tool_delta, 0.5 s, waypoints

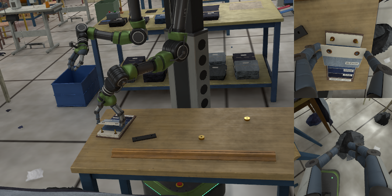R -505 637 1817, -47 74 -47, -70 0 71, 24, tips 0 -21 145, 12 20 147, -12 20 147. L -260 752 1335, -3 99 -11, -94 2 34, 106, tips 0 62 145, 12 -61 146, -12 -61 147. Base. Camera 1670, -5 44 90, 99 12 0

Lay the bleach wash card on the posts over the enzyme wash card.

R500500500500500500501t500500500i500500500m500500500 L524500509498494500496t500498501i500502500m500502501 B500500500
